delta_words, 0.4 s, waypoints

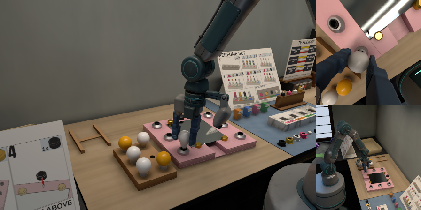R 123 432 725, 0 100 1, 88 0 -47, 41. Base. Camera 514, 1 39 92, 100 -4 0

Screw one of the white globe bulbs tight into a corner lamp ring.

R left 17 down 1 near 12 tipnear 1 cw 57 close 10 B500500500
